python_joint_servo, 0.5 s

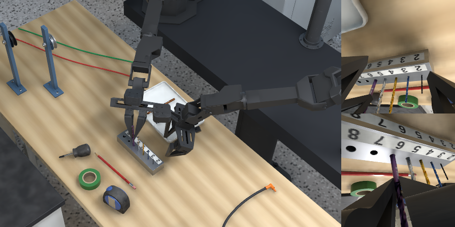R joints 39 46 56 1 34 -1, 594 -30 69, 53 45 -72, -64 77 1, 5. L joints 41 41 61 0 49 4, 538 53 63, 37 -32 -87, 61 79 -3, 66. Camera 1212 763 1383, -44 -46 -77, -75 66 3
right.servo_j([0.686, 0.800, 0.976, 0.019, 0.600, -0.012])
right.gripper.move(0.005)
left.servo_j([0.719, 0.709, 1.059, -0.007, 0.863, 0.066])
left.gripper.move(0.066)

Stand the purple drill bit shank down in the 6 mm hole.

right.servo_j([0.686, 0.812, 0.971, 0.017, 0.600, -0.010])
right.gripper.move(0.000)
